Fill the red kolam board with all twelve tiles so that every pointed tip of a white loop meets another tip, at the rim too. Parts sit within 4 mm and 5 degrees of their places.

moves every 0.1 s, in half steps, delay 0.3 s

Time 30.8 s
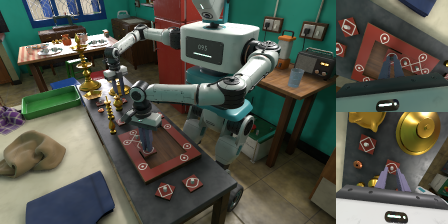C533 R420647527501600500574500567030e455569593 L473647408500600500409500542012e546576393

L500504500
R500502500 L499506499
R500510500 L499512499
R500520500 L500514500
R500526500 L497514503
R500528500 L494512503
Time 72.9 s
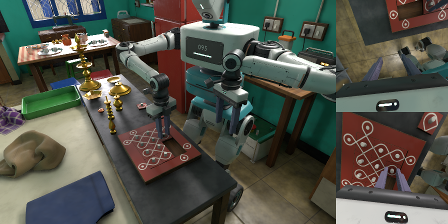C533 R489651435501600500576500565030e446571495 L551624412500600500455500589070e618566378

R486470565
R483482590
R479488601501500501500
R476494607
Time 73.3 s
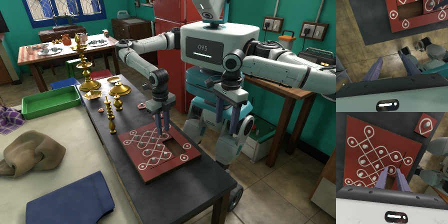C533 R487645440500600499576500565030e442567502 L551624412500600500455500589070e618566378

R478498608e474490595
R478502605
R480506596
R486516576
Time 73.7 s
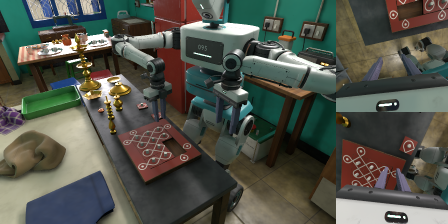C533 R483643462500600499576501565030e434566522 L551624412500600500455500589070e618566378

R490522551
R495522527
R498516510
hold
